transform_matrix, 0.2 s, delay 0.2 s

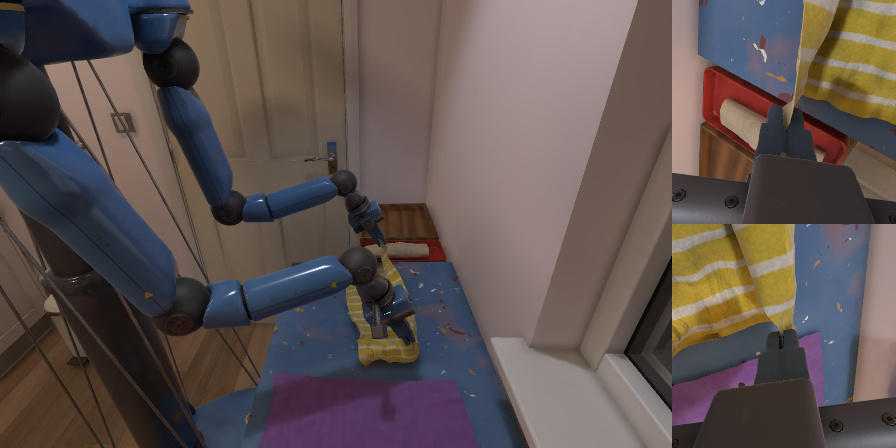R 591 -51 908, 47 5 -88, 88 8 48, 2. L 552 308 931, 48 5 -88, -87 -9 -48, 5. Base. Camera 494 -612 1504, -7 87 -48, 100 6 -5
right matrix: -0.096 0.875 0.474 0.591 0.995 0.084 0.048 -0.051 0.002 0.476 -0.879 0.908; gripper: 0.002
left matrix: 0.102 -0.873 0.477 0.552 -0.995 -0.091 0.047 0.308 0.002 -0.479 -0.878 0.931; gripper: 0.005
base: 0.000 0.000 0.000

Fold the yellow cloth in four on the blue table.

right matrix: -0.096 0.852 0.515 0.561 0.995 0.083 0.048 -0.054 -0.002 0.517 -0.856 0.901; gripper: 0.003
left matrix: 0.102 -0.853 0.512 0.511 -0.995 -0.088 0.052 0.304 0.000 -0.514 -0.858 0.921; gripper: 0.004
